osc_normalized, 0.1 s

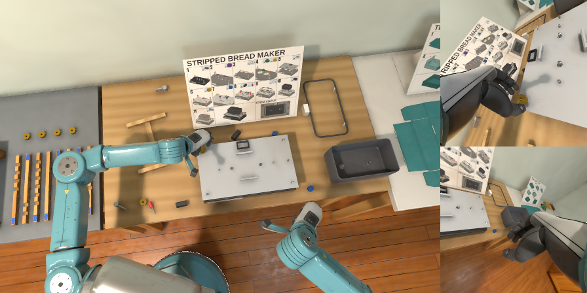R 418 -321 263, 0 0 -100, 87 -49 0, 26, tips 15 26 125, 24 67 126, 7 67 126. L 591 32 125, 0 0 -100, -92 40 0, 35, tips 15 -22 125, 24 -72 125, 7 -72 125. Base. Camera 268 -124 1195, 31 8 -95, 26 -97 0

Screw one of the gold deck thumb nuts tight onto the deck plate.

[0.000, 0.000, 0.000, 0.000, 0.000, 0.000, 0.45, 0.000, 0.000, 0.000, 0.000, 0.000, 0.000, 0.000, 0.000, 0.000, 0.002, 0.000, -0.032, -0.001, 0.000, 0.046, 0.27, 0.000, 0.000, 0.000, 0.000, 0.000, 0.000, 0.000, 0.000, 0.000, 0.000, 0.000, 0.000]
